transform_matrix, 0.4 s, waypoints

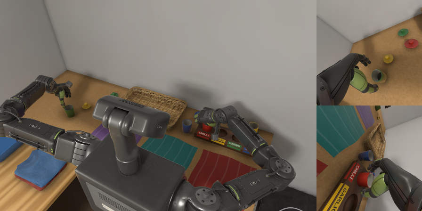R 562 -37 65, 48 1 -88, -2 100 0, 66, tips 15 6 125, 24 87 126, 7 88 126, -10 41 64, -22 40 57. L 333 683 112, 0 0 -100, -85 -52 0, 72, tips 15 -3 124, 24 -90 126, 6 -90 125, -10 -40 66, -21 -39 60. Base. Camera -290 -307 971, 63 41 -66, 51 -86 -5
right matrix: -0.877 -0.021 0.480 0.562 -0.020 1.000 0.007 -0.037 -0.480 -0.003 -0.877 0.065; gripper: 0.066; thumb: 0.015 0.006 0.125; index: 0.024 0.087 0.126; middle: 0.007 0.088 0.126; ring: -0.010 0.041 0.064; little: -0.022 0.040 0.057
left matrix: 0.524 -0.852 -0.001 0.333 -0.852 -0.524 0.004 0.683 -0.004 -0.001 -1.000 0.112; gripper: 0.072; thumb: 0.015 -0.003 0.124; index: 0.024 -0.090 0.126; middle: 0.006 -0.090 0.125; ring: -0.010 -0.040 0.066; little: -0.021 -0.039 0.060
base: 0.000 0.000 0.000

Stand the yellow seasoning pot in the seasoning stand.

right matrix: -0.877 -0.021 0.480 0.562 -0.020 1.000 0.007 -0.037 -0.480 -0.003 -0.877 0.068; ring: -0.010 0.040 0.066; little: -0.022 0.040 0.059
left thumb: 0.015 -0.004 0.124; index: 0.023 -0.090 0.126; ring: -0.010 -0.040 0.067; little: -0.020 -0.039 0.060
